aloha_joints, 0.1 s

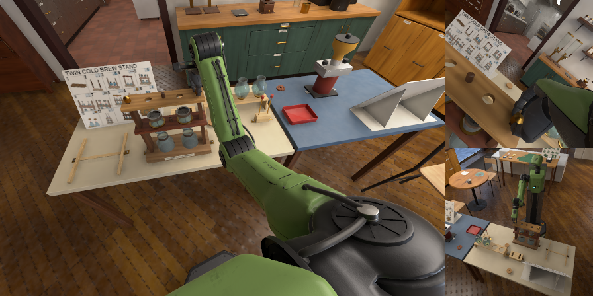R joints 52 4 87 -100 3, 674 -189 306, 5 -1 -100, 100 -9 5, 11, tips 15 33 123, 25 60 125, 5 60 124, -10 43 56. Torso joints 667. Base. Head -25 52. Camera 115 -31 686, 56 -26 -79, -42 -91 0
[0.914, 0.062, 1.527, -1.749, 0.049, 0.12, 0.015, 0.033, 0.123, 0.025, 0.060, 0.125, 0.005, 0.060, 0.124, -0.010, 0.043, 0.056, 0.667, 0.000, 0.000, 0.000, -0.437, 0.909]

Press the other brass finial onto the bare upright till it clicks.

[0.924, 0.062, 1.516, -1.764, 0.047, 0.00, 0.016, 0.051, 0.117, 0.022, 0.051, 0.122, 0.005, 0.051, 0.120, -0.010, 0.042, 0.057, 0.666, 0.000, 0.000, 0.000, -0.437, 0.909]
